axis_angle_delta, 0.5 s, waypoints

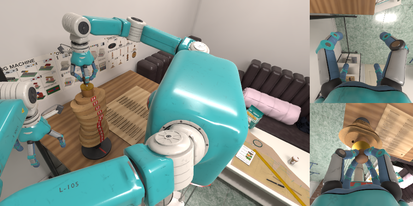R 459 -25 503, -1 1 -100, -69 -72 0, 24, tips 0 -17 122, 18 0 122, 0 20 123, -19 0 122. L 435 265 417, 2 0 -100, -88 -48 -1, 107, tips 0 60 123, 60 0 123, 0 -60 123, -61 0 123. Base. Camera 58 477 917, 13 -75 -65, -95 -28 13

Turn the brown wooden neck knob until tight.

right position: -0.1 0.2 -0.6; rotation: -0.70 -0.71 0.06 0.5; gripper: 0.9; thumb: 0.0 2.7 -1.9; index: -3.6 0.1 -2.9; middle: 0.0 -4.0 -3.2; ring: 3.8 0.1 -3.1
left position: 0.0 0.1 0.0; rotation: 0.43 0.89 0.11 0.3; gripper: 10.7; thumb: 0.0 0.0 0.0; index: 0.0 0.0 0.0; middle: 0.0 0.0 0.0; ring: 0.0 0.0 0.0
base: 0.1 0.0 0.0
